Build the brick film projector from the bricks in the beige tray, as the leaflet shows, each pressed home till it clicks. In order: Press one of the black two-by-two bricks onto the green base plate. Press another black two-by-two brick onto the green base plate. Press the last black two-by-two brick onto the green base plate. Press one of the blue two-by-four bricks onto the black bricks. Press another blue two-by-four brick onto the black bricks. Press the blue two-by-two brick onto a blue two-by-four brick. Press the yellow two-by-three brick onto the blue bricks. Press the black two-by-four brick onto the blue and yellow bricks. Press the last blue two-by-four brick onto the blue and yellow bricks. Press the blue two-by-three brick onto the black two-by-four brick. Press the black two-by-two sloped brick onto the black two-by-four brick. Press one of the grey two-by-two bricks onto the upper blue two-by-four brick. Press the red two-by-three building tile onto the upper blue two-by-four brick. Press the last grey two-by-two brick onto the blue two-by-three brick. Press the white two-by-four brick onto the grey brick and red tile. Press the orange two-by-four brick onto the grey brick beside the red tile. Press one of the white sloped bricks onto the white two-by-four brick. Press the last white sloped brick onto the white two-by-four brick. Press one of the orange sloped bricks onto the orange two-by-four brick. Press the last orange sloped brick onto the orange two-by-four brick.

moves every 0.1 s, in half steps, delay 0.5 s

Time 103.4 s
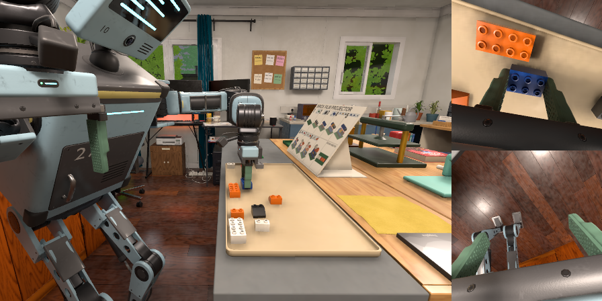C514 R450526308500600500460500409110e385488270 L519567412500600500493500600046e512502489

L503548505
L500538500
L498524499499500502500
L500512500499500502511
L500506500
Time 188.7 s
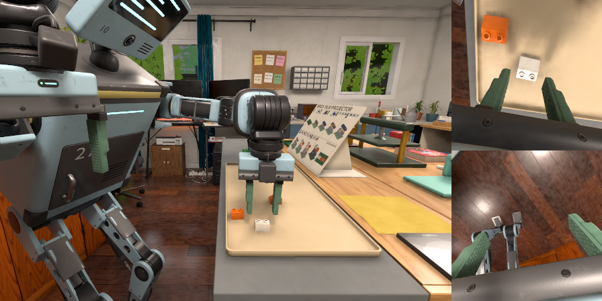C514 R451526308500600500460500409110e385489270 L522562357500600500600500496045e507513432

L500512500500502500500
hold
hold
L500500500500500500460
L500500500500500500460
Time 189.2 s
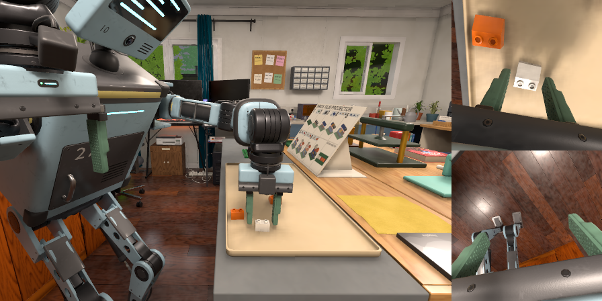C514 R450526308500600500460500409110e385489270 L523570357500600500600500496045e507517432

L500500500500500500460
hold
hold
hold
L500488500
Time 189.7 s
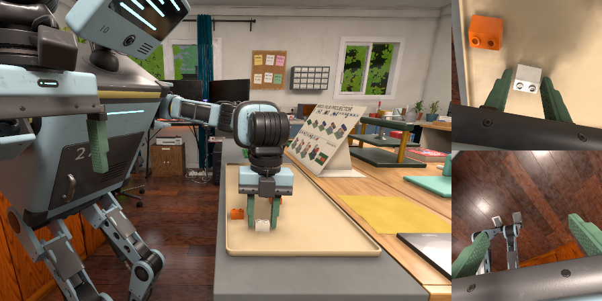C514 R450526308500600500460500409110e385489270 L523570357500600500600500495031e507518432

L499472502
L499454507
L502446520500498500500
L505452552500488500500
L507464585500474500500e530486588
L509472601502460501500
L508478606502450501500
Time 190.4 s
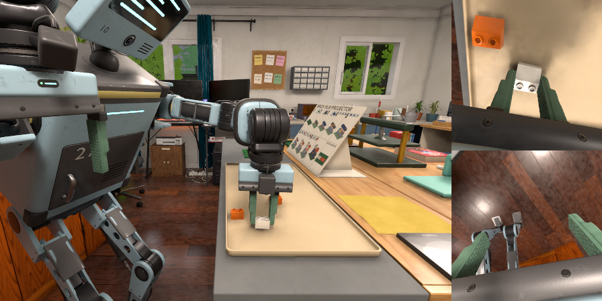C514 R450526308500600500460501409110e385489270 L522565357500600500600500495030e508515433

L508480606502444501500
L506480605500444503500
L506480605500444503500
L508480606502442501500e494490600
L508480606502442501500
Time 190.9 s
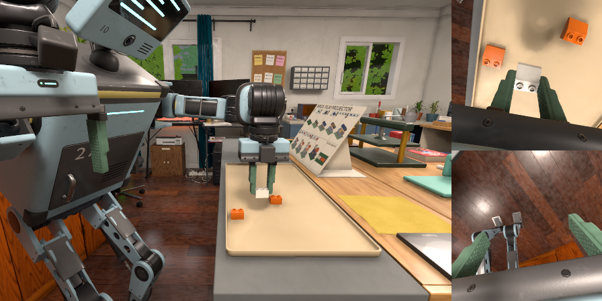C514 R451526308500600500460501409110e385489270 L524555376500600500598500518030e514512455

L508478606502442501500
L509478604502444501500
L508480603502444501500
L508480606500442500500
L508480606500444500500
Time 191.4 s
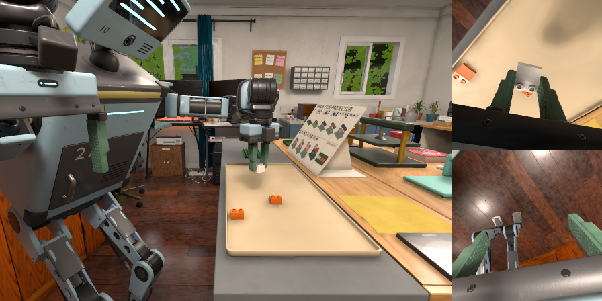C514 R451526308500600501460501409110e385489270 L526549404500600499576500565030e513511482

L508478603500444500500e453486585
L508478603502444501500e452480574
L509478604502444501500
L508478603500444500500
L508480603500444500500
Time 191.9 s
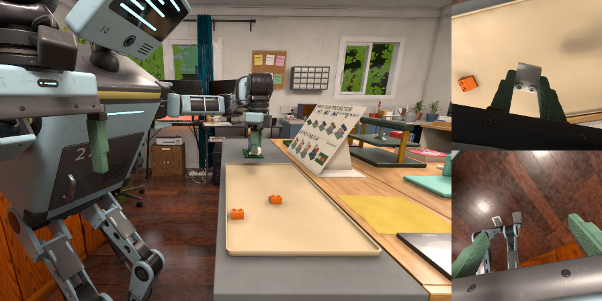C514 R451526308500600501460501409110e385489270 L528543433500600499531501595030e504510507

L509478604500444500500
L510478603503444500500
L509480601503444500500
L509484604500444500500
L508488606500444500500
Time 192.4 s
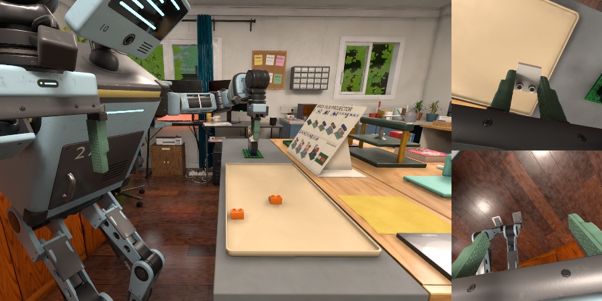C514 R451526308500600501460501409110e385489270 L530538462500600499479501598030e490506526

L508494606501444498500
L510498607501444498500
L511500606500444500500
L509502604502444501500e469502516
L507504600503446500500e474504513
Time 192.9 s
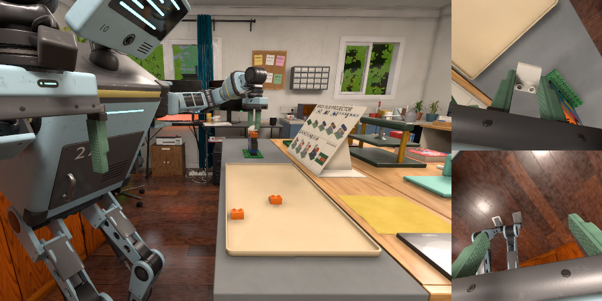C514 R450526308500600501460501409110e385488270 L533532493501600499428501569030e475505537

L508502596501448498500e481504511
L508504580501456498500
L506508561501468498500
L503508541503484500500
L501506524
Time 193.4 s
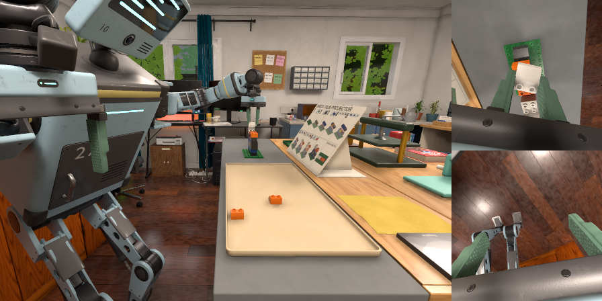C514 R450526308500600500460500409110e385489270 L535532519500600500404500528030e465504543

L501504508500500500500
L500502503
hold
hold
L502510497
